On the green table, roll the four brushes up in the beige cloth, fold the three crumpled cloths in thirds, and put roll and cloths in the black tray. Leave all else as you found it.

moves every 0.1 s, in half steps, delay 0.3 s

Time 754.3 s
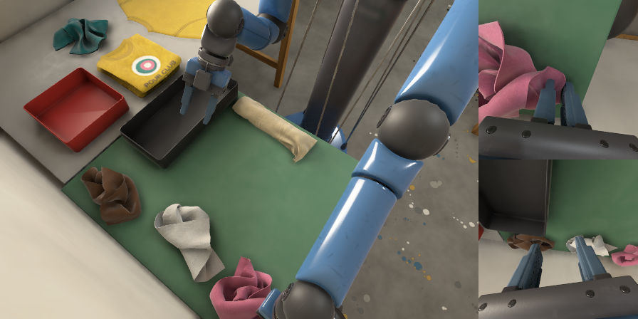C563 R472639356466582454592519467050e522637440 L519674243486598484576500436014e568591316

hold
L500508504500500500497
hold
L502510504
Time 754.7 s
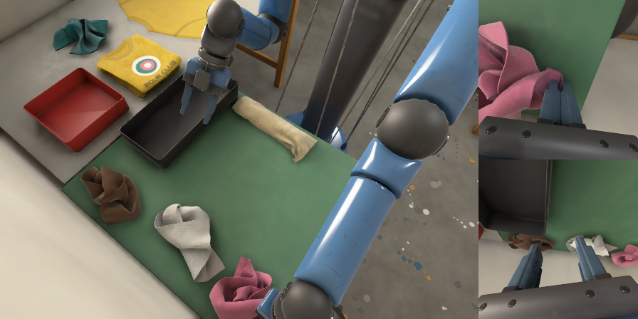C563 R472639356466582454592519467050e522637440 L518674244486598484577500436005e568591316

hold
hold
L502510504502500499505
hold
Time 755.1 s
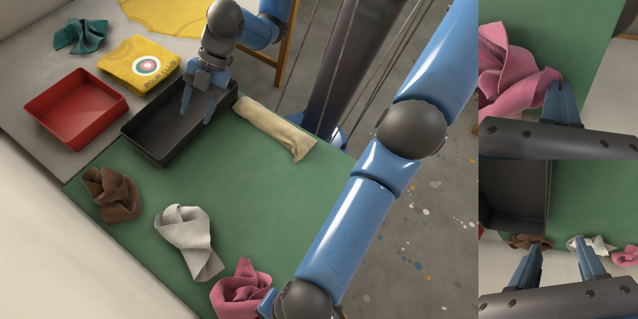C563 R472639356466582454592519467050e522637440 L518674244486598483577500436003e568592316

hold
hold
hold
hold
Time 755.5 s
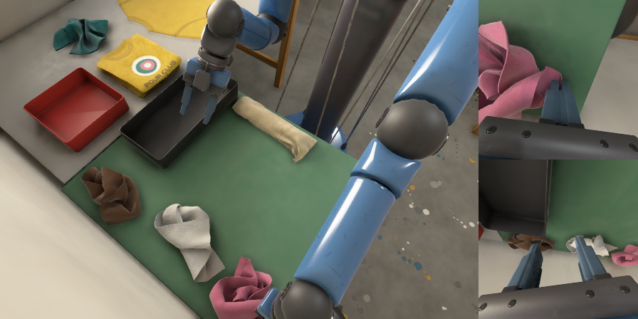C563 R472639356466582454592519467050e522637440 L518674244486598484577500436003e568591316

hold
R499496498 L502506504e499498503
R499486498e501486502 L502496504e499488503
R499472498e501470502 L501478502e498472501
R500458500e500460500 L500458500e502468504
R501446502e497458495 L501446502e505474509
R501448502e498458496 L502448504e504472507
R501458502e501458502 L501456502e501460502
